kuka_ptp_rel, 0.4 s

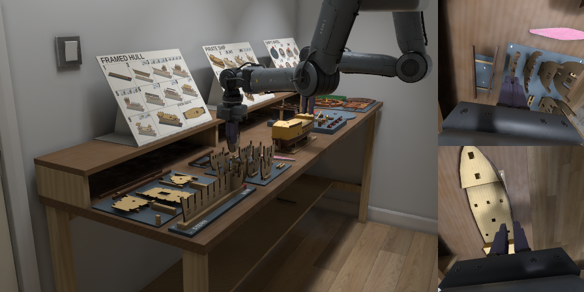R joints -22 -3 6 120 -2 -98 -94, 302 -271 943, 0 1 -100, -100 1 0, 16. L joints 11 -7 -28 76 27 -88 92, 458 54 885, 1 0 -100, -100 0 -1, 4. Torso joints 774. Base. Camera -215 1296 1277, 48 -83 -28, -86 -50 -1

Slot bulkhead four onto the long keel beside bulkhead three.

R: PTP_REL {A1 0.07, A2 0.01, A3 0.04, A4 -0.02, A5 0.00, A6 -0.02, A7 -0.04}
L: PTP_REL {A1 -4.01, A2 8.07, A3 -2.28, A4 15.18, A5 8.88, A6 -9.36, A7 7.26}
L: GRIP(0.4)
